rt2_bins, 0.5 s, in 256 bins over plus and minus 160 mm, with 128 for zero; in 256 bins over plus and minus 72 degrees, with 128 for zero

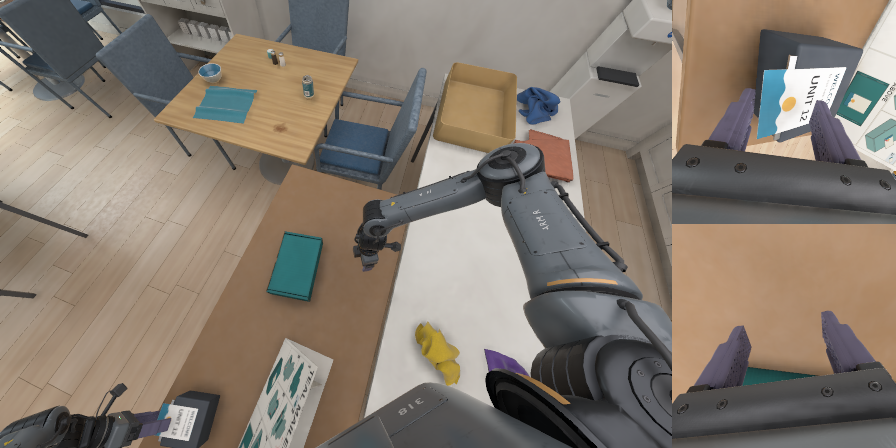R 380 -218 132, 0 0 -100, -96 27 0, 75. L 206 556 89, -31 -48 -82, -44 -69 57, 58. Base. Camera 215 -26 939, 38 -18 -91, -42 -91 0

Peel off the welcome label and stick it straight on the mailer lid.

0 128 128 128 128 128 128 53 128 129 129 128 128 128 195 128 128 128
